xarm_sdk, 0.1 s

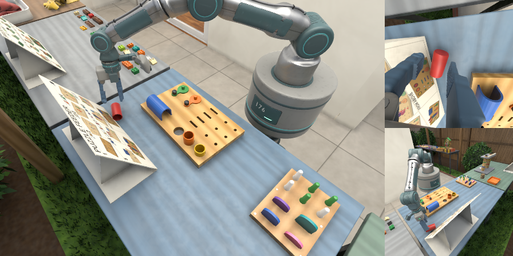R 635 -437 71, 10 12 -99, -93 36 -5, 53. Base. Camera 853 294 729, -41 -47 -78, -76 65 1
arm.set_servo_cartesian([634.5, -436.5, 71.3, -176.9, 8.8, -110.5])
arm.set_gripper_position(497)
base.move(0.0, 0.0, 0.0)

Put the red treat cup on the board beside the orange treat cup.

arm.set_servo_cartesian([636.3, -438.9, 67.6, -177.0, 8.8, -110.0])
base.move(0.0, 0.2, 0.0)
